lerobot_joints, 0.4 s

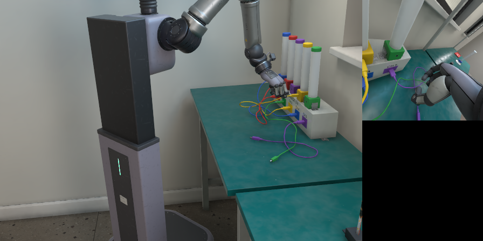R joints 147 24 -21 132 72 41 3, 329 -397 155, 20 -6 -98, -28 -96 0, 10, tips 14 23 90, 14 56 92, 5 36 62, -8 34 55. Torso joints 818. Base. Camera -905 -1135 653, 64 67 -38, 71 -71 -5
{"j1.pos": 146.9, "j2.pos": 23.5, "j3.pos": -21.4, "j4.pos": 132.0, "j5.pos": 71.9, "j6.pos": 41.2, "j7.pos": 3.3, "grip.pos": 13, "thumb_x.pos": 14.4, "thumb_y.pos": 23.3, "thumb_z.pos": 90.4, "index_x.pos": 14.4, "index_y.pos": 55.9, "index_z.pos": 91.5, "middle_x.pos": 5.5, "middle_y.pos": 36.5, "middle_z.pos": 62.0, "ring_x.pos": -8.1, "ring_y.pos": 33.8, "ring_z.pos": 55.4, "t1.pos": 817.6, "forward.pos": 0.0, "left.pos": 0.0, "turn_left.pos": 0.0}

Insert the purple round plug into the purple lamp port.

{"j1.pos": 153.7, "j2.pos": 40.7, "j3.pos": -38.5, "j4.pos": 137.2, "j5.pos": 10.6, "j6.pos": 44.3, "j7.pos": 11.7, "grip.pos": 10, "thumb_x.pos": 14.4, "thumb_y.pos": 24.7, "thumb_z.pos": 90.4, "index_x.pos": 14.7, "index_y.pos": 53.4, "index_z.pos": 91.3, "middle_x.pos": 5.1, "middle_y.pos": 36.4, "middle_z.pos": 62.1, "ring_x.pos": -8.6, "ring_y.pos": 33.8, "ring_z.pos": 55.8, "t1.pos": 817.6, "forward.pos": 0.1, "left.pos": -0.1, "turn_left.pos": 0.0}
